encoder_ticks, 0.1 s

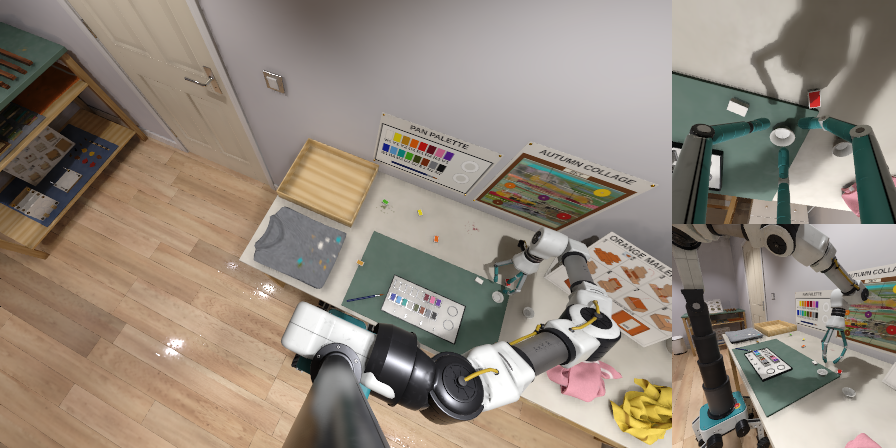R joints 71 54 -108 49 -83 75 -79, 470 -523 867, -31 -8 -95, -24 -96 15, 43, tips 0 -28 200, 24 14 199, -24 14 199. Torso joints 540. Base. Camera 26 10 2039, 33 15 -93, 40 -92 -1
2853,2659,823,2607,1105,2901,1151,43,0,-28,200,24,14,199,-24,14,199,540,0,0,2048

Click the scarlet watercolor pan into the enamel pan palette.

2835,2594,818,2479,1080,2889,947,44,0,-28,200,25,14,199,-25,14,199,540,0,0,2048
